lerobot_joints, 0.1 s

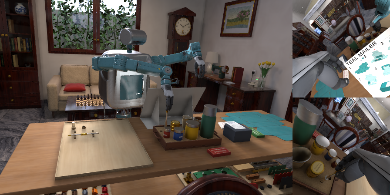R joints 107 -1 -105 69 66 -86 99, 598 -2 996, 0 -4 -100, 89 -45 2, 2, tips 14 38 124, 24 52 125, 7 58 126. L joints 147 77 -115 113 93 -73 26, 468 360 1153, 0 0 -100, -98 17 0, 29, tips 15 -25 124, 24 -69 126, 6 -69 126. Torso joints 296. Base. Camera 1506 -748 1391, -81 52 -28, 53 85 6
{"right_j1.pos": 106.7, "right_j2.pos": -1.5, "right_j3.pos": -105.1, "right_j4.pos": 68.5, "right_j5.pos": 66.2, "right_j6.pos": -85.6, "right_j7.pos": 98.6, "right_grip.pos": 2, "right_thumb_x.pos": 14.5, "right_thumb_y.pos": 37.7, "right_thumb_z.pos": 123.6, "right_index_x.pos": 23.7, "right_index_y.pos": 52.0, "right_index_z.pos": 125.1, "right_middle_x.pos": 7.0, "right_middle_y.pos": 58.2, "right_middle_z.pos": 125.5, "left_j1.pos": 147.1, "left_j2.pos": 76.6, "left_j3.pos": -115.5, "left_j4.pos": 112.9, "left_j5.pos": 92.6, "left_j6.pos": -73.4, "left_j7.pos": 26.5, "left_grip.pos": 30, "left_thumb_x.pos": 14.5, "left_thumb_y.pos": -24.9, "left_thumb_z.pos": 123.8, "left_index_x.pos": 24.3, "left_index_y.pos": -68.7, "left_index_z.pos": 125.6, "left_middle_x.pos": 6.3, "left_middle_y.pos": -68.8, "left_middle_z.pos": 125.9, "t1.pos": 295.8, "forward.pos": 0.0, "left.pos": 0.0, "turn_left.pos": 0.0}

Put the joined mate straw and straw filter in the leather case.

{"right_j1.pos": 105.9, "right_j2.pos": -1.6, "right_j3.pos": -105.8, "right_j4.pos": 69.3, "right_j5.pos": 64.9, "right_j6.pos": -85.3, "right_j7.pos": 100.1, "right_grip.pos": 0, "right_thumb_x.pos": 14.2, "right_thumb_y.pos": 51.3, "right_thumb_z.pos": 118.7, "right_index_x.pos": 23.3, "right_index_y.pos": 50.9, "right_index_z.pos": 124.7, "right_middle_x.pos": 5.9, "right_middle_y.pos": 46.0, "right_middle_z.pos": 119.6, "left_j1.pos": 147.1, "left_j2.pos": 76.6, "left_j3.pos": -115.5, "left_j4.pos": 112.9, "left_j5.pos": 92.6, "left_j6.pos": -73.4, "left_j7.pos": 26.5, "left_grip.pos": 30, "left_thumb_x.pos": 14.7, "left_thumb_y.pos": -24.6, "left_thumb_z.pos": 123.9, "left_index_x.pos": 24.3, "left_index_y.pos": -68.7, "left_index_z.pos": 125.6, "left_middle_x.pos": 6.3, "left_middle_y.pos": -68.9, "left_middle_z.pos": 125.9, "t1.pos": 295.8, "forward.pos": 0.0, "left.pos": 0.0, "turn_left.pos": 0.0}
